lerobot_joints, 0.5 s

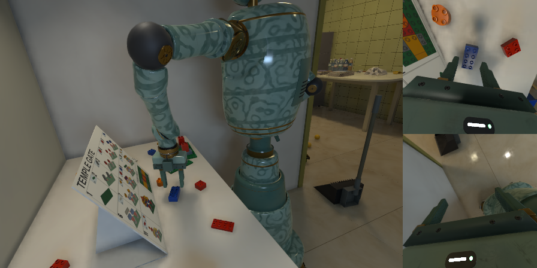R joints -44 9 0 117 134 111 113, 26 -335 732, -34 -30 -89, -62 78 -3, 110. L joints 37 93 -98 122 54 -44 5, 165 441 814, 1 1 -100, -87 -50 -1, 50. Torso joints 396. Base. Camera -290 874 1240, 55 -75 -37, -83 -56 -8
{"right_j1.pos": -43.6, "right_j2.pos": 8.7, "right_j3.pos": -0.2, "right_j4.pos": 117.2, "right_j5.pos": 134.1, "right_j6.pos": 110.6, "right_j7.pos": 113.4, "right_grip.pos": 100, "left_j1.pos": 37.4, "left_j2.pos": 92.8, "left_j3.pos": -98.1, "left_j4.pos": 122.2, "left_j5.pos": 53.7, "left_j6.pos": -44.2, "left_j7.pos": 5.1, "left_grip.pos": 46, "t1.pos": 396.3, "forward.pos": 0.0, "left.pos": 0.0, "turn_left.pos": 0.0}

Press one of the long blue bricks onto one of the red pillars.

{"right_j1.pos": -43.6, "right_j2.pos": 8.7, "right_j3.pos": -0.2, "right_j4.pos": 117.2, "right_j5.pos": 134.1, "right_j6.pos": 110.6, "right_j7.pos": 113.4, "right_grip.pos": 100, "left_j1.pos": 35.8, "left_j2.pos": 88.3, "left_j3.pos": -99.1, "left_j4.pos": 116.8, "left_j5.pos": 50.4, "left_j6.pos": -41.4, "left_j7.pos": 7.1, "left_grip.pos": 46, "t1.pos": 396.3, "forward.pos": 0.0, "left.pos": 0.0, "turn_left.pos": 0.0}
